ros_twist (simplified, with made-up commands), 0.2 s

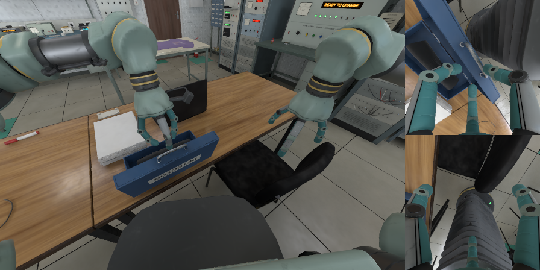R 371 -313 999, 0 0 -100, -96 -26 0, 142, tips 0 -82 146, 71 41 147, -71 41 147. L 382 69 1013, -22 -11 -97, -87 -42 25, 44, tips 0 30 147, 26 -15 147, -26 -15 147. Base. Head -6 45. Camera 106 -10 1302, 70 -7 -71, -10 -99 0

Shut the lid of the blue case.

right_twist: {linear: {x: 0.000, y: 0.000, z: 0.000}, angular: {x: 0.00, y: 0.00, z: 0.00}}
right_gripper: {position: 0.142}
right_thumb: {thumb_x: 0.000, thumb_y: 0.000, thumb_z: 0.000}
right_index: {index_x: 0.000, index_y: 0.000, index_z: 0.000}
right_middle: {middle_x: 0.000, middle_y: 0.000, middle_z: 0.000}
left_twist: {linear: {x: -0.010, y: -0.004, z: 0.002}, angular: {x: 0.00, y: 0.00, z: 0.00}}
left_gripper: {position: 0.044}
left_thumb: {thumb_x: 0.000, thumb_y: 0.000, thumb_z: 0.000}
left_index: {index_x: 0.000, index_y: 0.000, index_z: 0.000}
left_middle: {middle_x: 0.000, middle_y: 0.000, middle_z: 0.000}
cmd_vel: {linear: {x: 0.000, y: 0.000}, angular: {z: 0.00}}
head: {pan: 0.00, tilt: 0.00}
